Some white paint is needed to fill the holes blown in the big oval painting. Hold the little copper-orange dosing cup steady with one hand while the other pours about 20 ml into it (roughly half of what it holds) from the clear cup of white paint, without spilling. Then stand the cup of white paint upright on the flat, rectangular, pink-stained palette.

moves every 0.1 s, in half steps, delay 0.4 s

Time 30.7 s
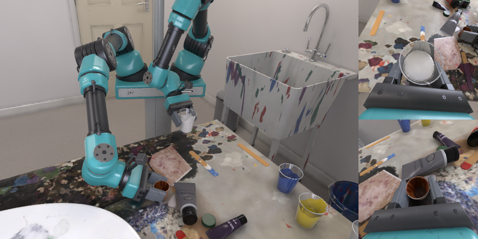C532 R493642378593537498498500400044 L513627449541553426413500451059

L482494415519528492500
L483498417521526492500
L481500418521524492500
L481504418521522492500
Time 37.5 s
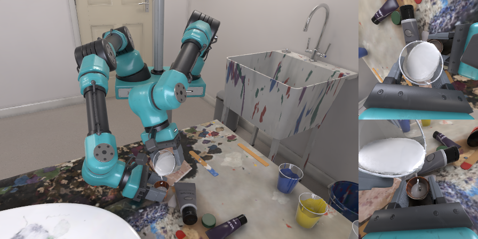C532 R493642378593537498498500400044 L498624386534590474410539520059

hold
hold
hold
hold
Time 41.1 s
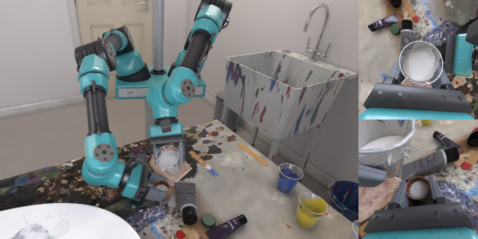C532 R493642378593537498498500400044 L499624387514581443403523508059

hold
R500500500500500500525
hold
hold
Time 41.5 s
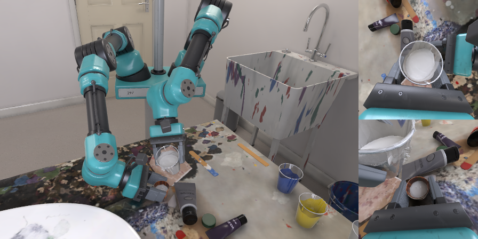C532 R493642378593537498498500400044 L499624387514581443403523508059

hold
hold
hold
R497498500 L500498500498500501500
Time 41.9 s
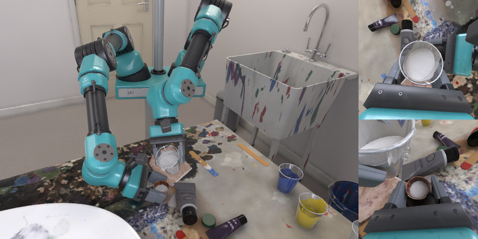C532 R493642378593537498498500400060 L499624387514581443403523508059

R484496499 L501496502497500502500
R466490500500504500500 L502492506495500503500
R443476499500512503500 L504488517490502507500
R427464497502518506500 L505482528485502510500
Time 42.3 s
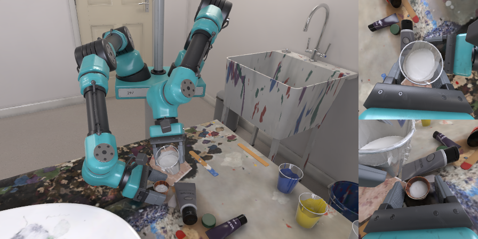C532 R493642378593537498498500400069 L498624387514581443403523508059

R426454496503524508500 L504484544484502512500
R435456494503528508512 L501490553482502513500
R448458495502526506500 L501500553484504512500
R459466497502522506500 L497508548485504510500
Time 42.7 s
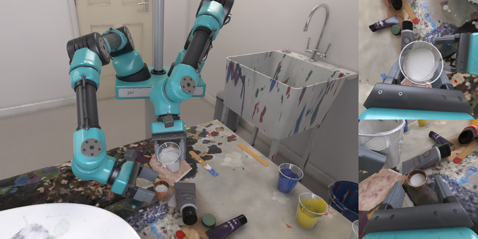C532 R484639378592539493492500400069 L499622389510578438402519508059

R462468495502522506513 L497514548487504509500
R462466495503520505500 L497520541487506509500
R462464495503520505500 L496532537487506509500
R459464494502520506500 L494536533489506508500
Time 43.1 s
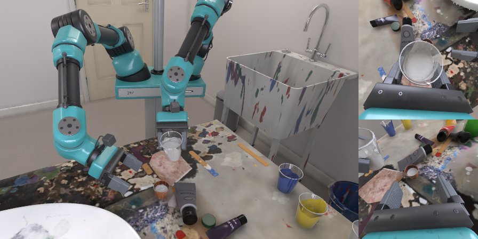C532 R471629377587543476473501404081 L500621400502570428401511508059

R448456492502522506500 L495544528487506509500
R433444491502526506500 L498552518485504510500
R423440488502526506500 L496548508489502508500
R420440488502522506500 L498536504491500504500
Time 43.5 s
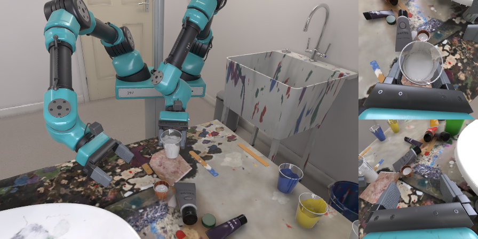C532 R462622376580547463458502409092 L499626409494562422401505512059

R419444489502516506500 L500526500
R424452490502510503500 L502518499
R440464491501506502500 L500510500
R458476493
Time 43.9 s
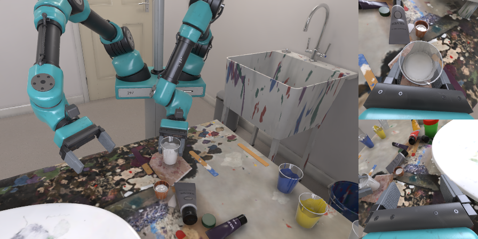C532 R447610374570551450441500419092 L498636412488554417401500515059

R478488496
hold
hold
R500500500
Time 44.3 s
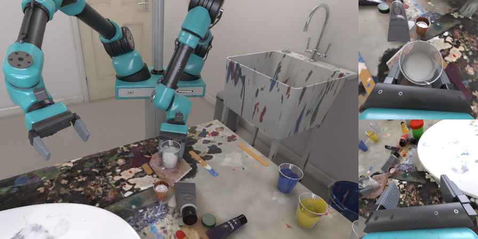C532 R432600372565553446436500423092 L498639412488553416401500515059

hold
hold
hold
L500504500500500500525
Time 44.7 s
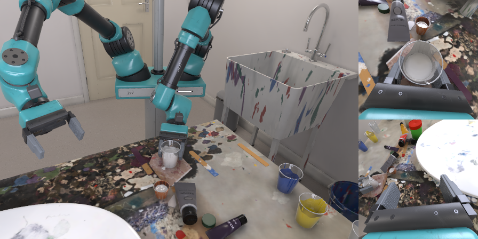C532 R430599371565553446436500423092 L498639412488553416401500515059

hold
hold
hold
hold
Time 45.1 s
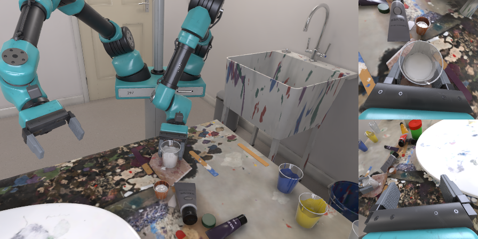C532 R430599371565553446436500423092 L498639412488553416401500515059

hold
L498498501
L501494509
L503488518500500500505
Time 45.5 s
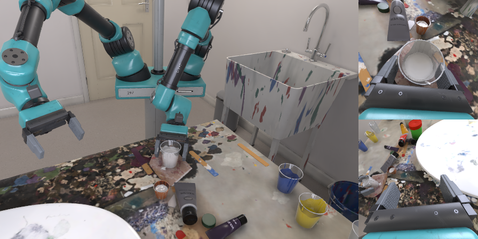C532 R430599371565553446436500423092 L498640412488553416401500515084

L506476533
L506466547500500500507
L509454555
L509448557
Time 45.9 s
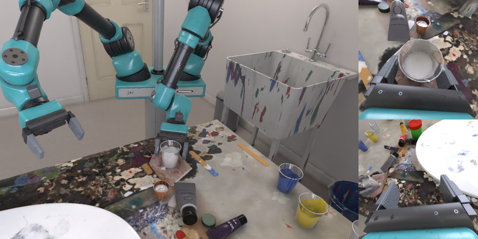C532 R430599371565553446436500423092 L498639414488553416401500515084

L509440557
L508438553
L508440546
L505446538
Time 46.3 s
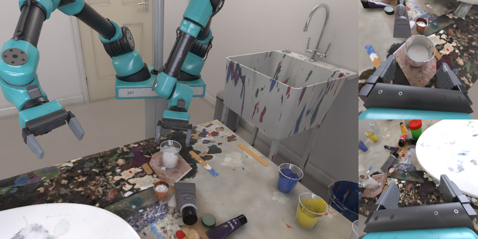C532 R430599371565553446436500423092 L500630424488553416401500514094

L504458527
L503472515
L500486507
L500496503
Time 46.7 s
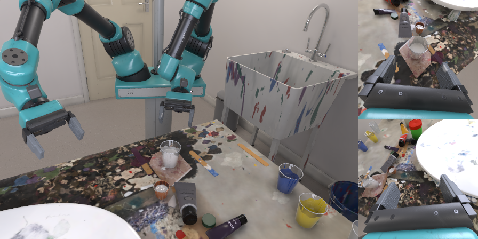C532 R430599371565553446436500423092 L501617436488553416401500515094

hold
hold
hold
hold
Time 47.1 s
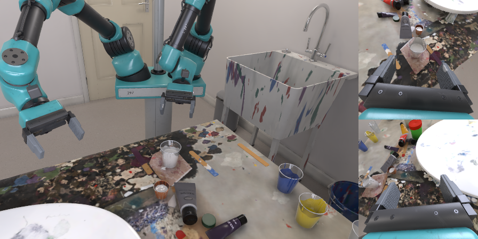C532 R430599371565553446436500423092 L502612439488553416401500514094

hold
hold
hold
hold
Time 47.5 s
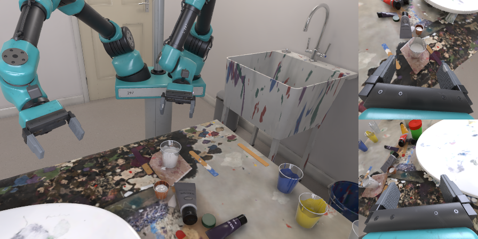C532 R430599371565553446436500423092 L502612439488553416401500515094

hold
hold
hold
hold
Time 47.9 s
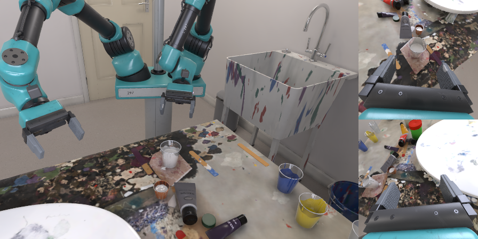C532 R430599371565553446436500423092 L502612439488553416401500515094

hold
hold
hold
hold
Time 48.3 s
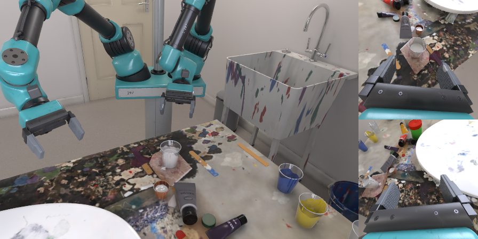C532 R430599371565553446436500423092 L502612439488553416401500515094

hold
hold
hold
hold
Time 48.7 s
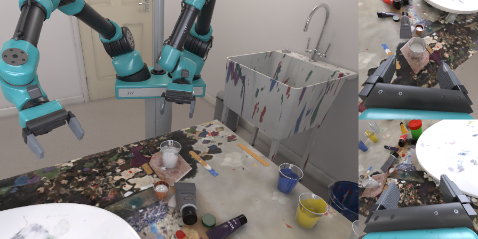C532 R430599371565553446436500423092 L502612439488553416401500515094

done
